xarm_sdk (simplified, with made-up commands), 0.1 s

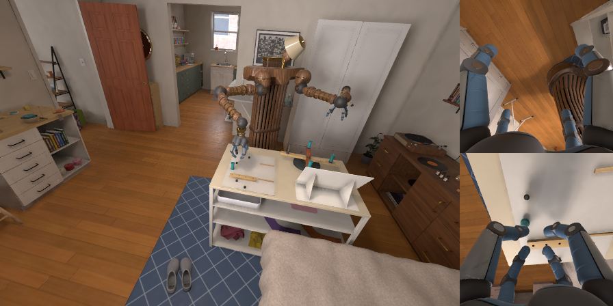R 519 -649 954, 0 0 -100, 99 10 0, 49, tips 0 -34 179, 34 0 179, 0 34 179, -34 0 179. L 250 662 1079, 0 0 -100, 95 -31 0, 195, tips 0 110 179, 110 0 179, 0 -110 179, -110 0 179. Base. Camera 1700 -1247 1790, -78 34 -53, 37 93 6
right.set_servo_cartesian([519.4, -648.7, 953.7, 179.8, 0.0, 95.9])
right.set_gripper_position(213)
right.move_thumb(0.0, -34.3, 178.6)
right.move_index(33.9, 0.3, 178.8)
right.move_middle(0.1, 34.3, 178.7)
right.move_ring(-33.8, 0.2, 178.5)
left.set_servo_cartesian([250.1, 662.1, 1078.8, -180.0, -0.1, 72.0])
left.set_gripper_position(850)
left.move_thumb(0.0, 109.7, 178.8)
left.move_index(109.8, 0.0, 178.8)
left.move_middle(0.0, -109.8, 178.8)
left.move_ring(-109.8, 0.0, 178.8)
base.move(0.0, 0.0, 0.0)

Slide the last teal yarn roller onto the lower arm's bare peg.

right.set_servo_cartesian([504.8, -679.4, 940.9, 180.2, 0.1, 95.9])
right.move_thumb(0.0, -34.4, 178.6)
right.move_index(34.7, 0.3, 178.5)
right.move_middle(0.1, 34.8, 178.7)
right.move_ring(-33.9, 0.2, 178.5)
left.set_servo_cartesian([250.6, 662.3, 1080.3, -180.0, 0.0, 72.0])
